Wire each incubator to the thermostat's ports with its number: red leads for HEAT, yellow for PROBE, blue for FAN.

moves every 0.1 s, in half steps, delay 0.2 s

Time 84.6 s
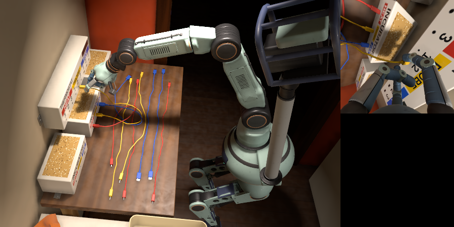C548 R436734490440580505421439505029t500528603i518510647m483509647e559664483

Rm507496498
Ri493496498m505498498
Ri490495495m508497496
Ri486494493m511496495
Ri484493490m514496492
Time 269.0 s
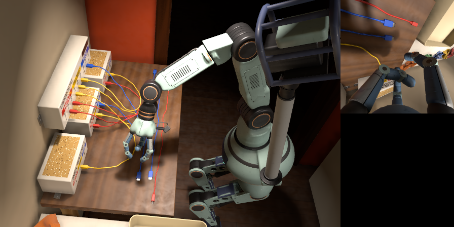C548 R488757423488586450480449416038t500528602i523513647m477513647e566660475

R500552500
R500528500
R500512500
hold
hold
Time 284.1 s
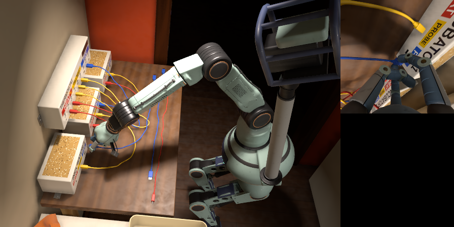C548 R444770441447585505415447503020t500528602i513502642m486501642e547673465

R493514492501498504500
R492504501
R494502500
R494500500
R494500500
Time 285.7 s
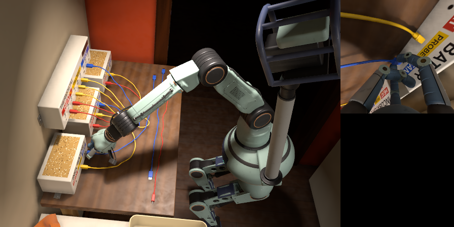C548 R441773438444582505417444501020t500528602i513499641m487498640e545676464

R511498494
R509498495
hold
hold
hold
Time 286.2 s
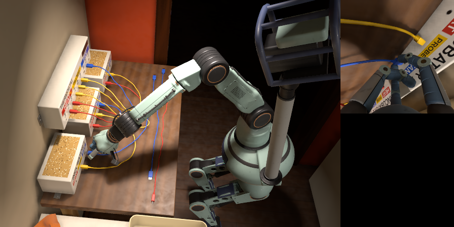C548 R443773437444582505417444501020t500528602i513502642m486500642e546675463

hold
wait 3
R497500499501498502500
R496500500
R496502500501498502500
R494500500
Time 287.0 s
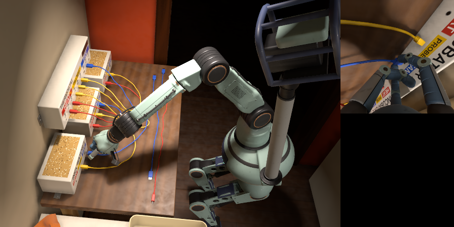C548 R443773437443582505418443500020t500528602i513502642m486500642e546675463

R492500501
R492500501
R490500502
R487500500
hold
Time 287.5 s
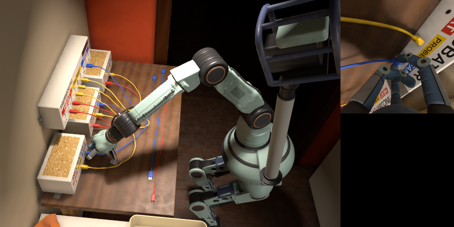C548 R441773437443582505418443499020t500528602i513501642m486500642e545676463

R492502501
hold
hold
hold
R492504501501498504500
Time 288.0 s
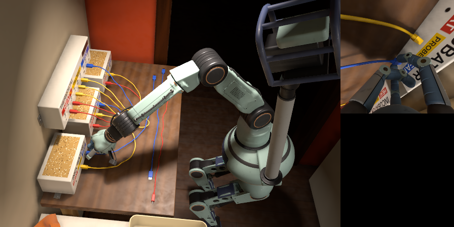C548 R440773437443582505418443499020t500528602i513500641m486499641e544676463

R488504502503496507500
R485504501
R484504502
hold
R487504500
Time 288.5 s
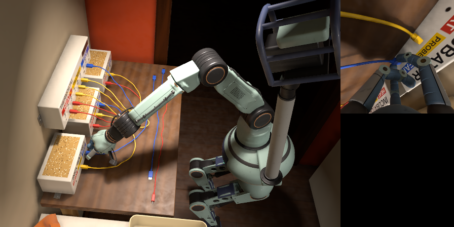C548 R439773438440580505420440497021t500528602i513498640m487497640e544676463

hold
hold
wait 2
R497504499
R504504499
R504504500
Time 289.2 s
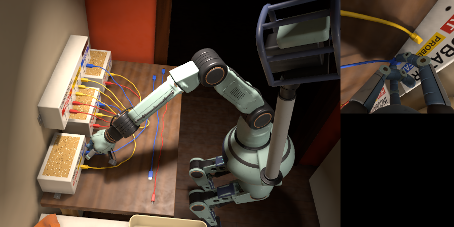C548 R439773438440580505420440497021t500528602i513498640m487496640e544676463

hold
hold
hold
Rt500500499i486500494m514501494
hold
Rt500499501
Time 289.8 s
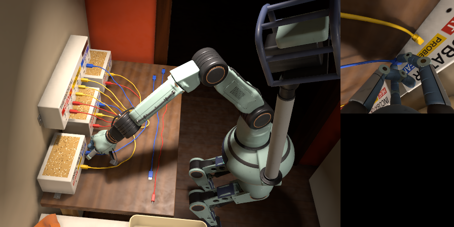C548 R440773438440580505420440497020t500528601i513500642m487499641e545676463

Rt500498501
hold
Ri491500497m509501497
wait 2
Rt500501498i502502500m498502500
Rt500501497i501502500m499502500
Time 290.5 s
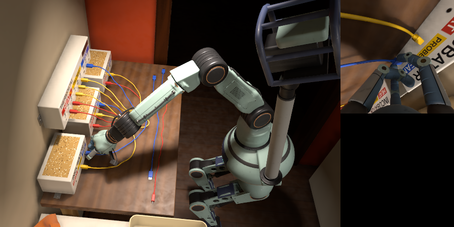C548 R440773438440580505420440497021t500526601i514500642m486499641e545676463

Rt500501498i501503500m499503500
Ri500504500m500504500
Rt500499500i501504500m499504500
hold
Ri502501500m498501500
Rt500500499i502502501m498503501
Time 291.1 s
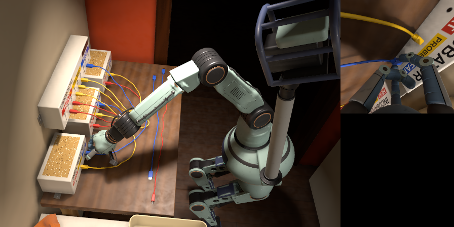C548 R440773438440580505420440497024t500526599i516504642m484503641e545676463

Rt500500498i503504502m497505502
Ri502505502m499505502
Rt500501499i500504501m500504501
Rt500501501i499502501m501502501
Rt500502505i501502503m498503503
R504496500m498502503
R511494500498502501500
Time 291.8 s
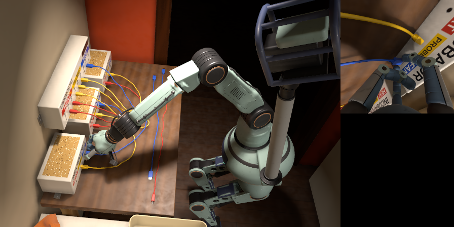C548 R440773438440580505420440497029t500527598i518510644m482509644e545676463

R523500500494508502500
R530510500493512503500
R525514499494508502500
R515510499498504501500
R506506500
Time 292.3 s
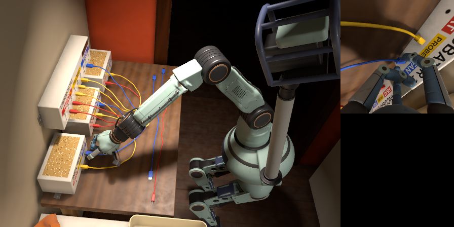C548 R445774438439579505421439504033t500528602i520511647m480511646e548673464

hold
hold
hold
Ri489494500m511494500
hold
Rm510495500
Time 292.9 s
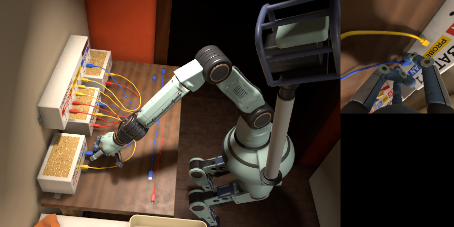C548 R446775438439579505421439505033t500529602i520511647m480511646e548673464

hold
hold
Ri497499499m503499499
Ri496498498m504498499
Ri495497498m505497499
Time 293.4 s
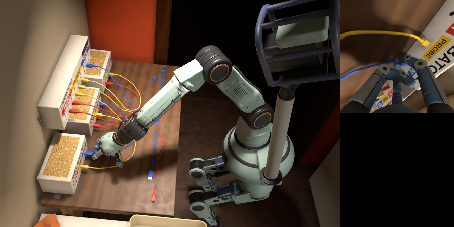C548 R446775438439579505421439505018t500528602i510506647m490506647e548673464

Rt500500499i494497497m506497498
Ri493497497m507497497
R502500499i492498496m507498496
hold
R500500500
R496500501
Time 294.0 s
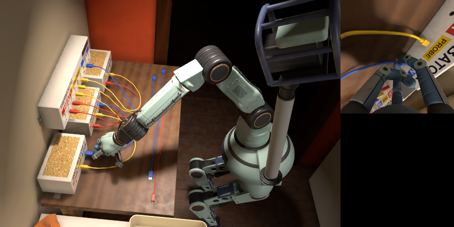C548 R446775438439579505421439505016t500529601i509505647m491505647e548673464

R492498501
R487496500
R485494499
R481494501i500505501m501505501
R477496502i500511503m501511502
